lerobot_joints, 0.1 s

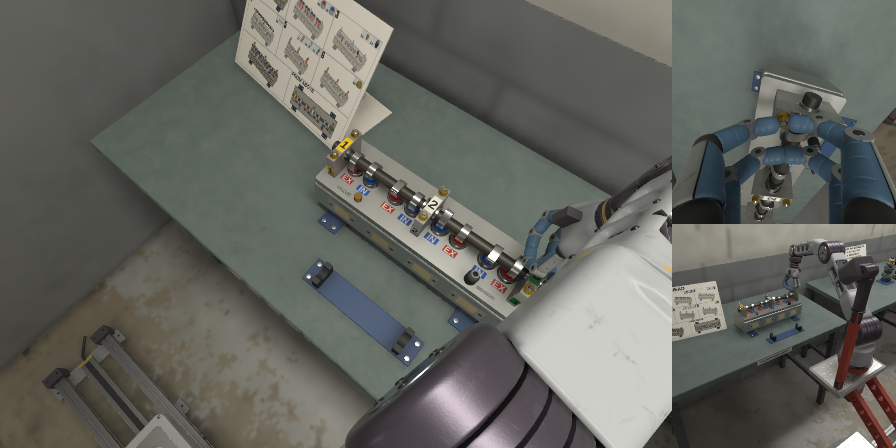R joints 12 47 64 10 74 147, 926 -101 1060, -6 18 -98, -95 -30 0, 7, tips 17 -12 131, 18 12 131, -18 5 129, -18 -5 129. Torso joints 470. Base. Camera 558 0 1639, 31 29 -91, 65 -76 -1
{"j1.pos": 12.1, "j2.pos": 47.4, "j3.pos": 64.1, "j4.pos": 10.0, "j5.pos": 74.2, "j6.pos": 147.1, "grip.pos": 6, "thumb_x.pos": 17.1, "thumb_y.pos": -11.7, "thumb_z.pos": 130.7, "index_x.pos": 18.4, "index_y.pos": 11.6, "index_z.pos": 131.0, "middle_x.pos": -18.4, "middle_y.pos": 4.7, "middle_z.pos": 128.8, "ring_x.pos": -18.4, "ring_y.pos": -5.2, "ring_z.pos": 129.0, "t1.pos": 469.9, "forward.pos": 0.0, "left.pos": 0.0, "turn_left.pos": 0.0}

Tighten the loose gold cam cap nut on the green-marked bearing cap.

{"j1.pos": 12.5, "j2.pos": 45.7, "j3.pos": 67.7, "j4.pos": 12.3, "j5.pos": 68.4, "j6.pos": 167.8, "grip.pos": 0, "thumb_x.pos": 18.1, "thumb_y.pos": 1.7, "thumb_z.pos": 121.7, "index_x.pos": 17.9, "index_y.pos": -9.4, "index_z.pos": 115.5, "middle_x.pos": -18.4, "middle_y.pos": -12.8, "middle_z.pos": 115.8, "ring_x.pos": -18.4, "ring_y.pos": 12.8, "ring_z.pos": 116.0, "t1.pos": 469.8, "forward.pos": 0.0, "left.pos": 0.3, "turn_left.pos": 0.0}
